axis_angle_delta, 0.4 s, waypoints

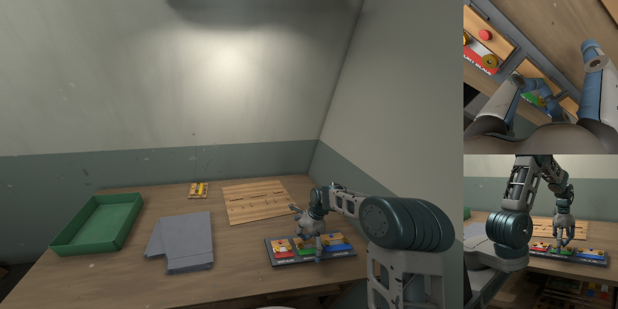R 401 -241 64, 0 0 -100, -1 -100 0, 0, tips 0 -7 156, 97 0 156, 0 7 157, -98 0 155. Base. Camera 28 153 770, 85 -10 -52, -12 -99 0

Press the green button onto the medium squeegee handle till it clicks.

position: 0.0 0.1 -1.4; rotation: 0.54 0.83 0.15 0.3; thumb: 0.0 1.9 -1.3; index: 0.0 0.0 0.0; middle: 0.0 -3.2 -2.4; ring: 0.0 0.0 0.0
base: 0.0 0.0 0.0
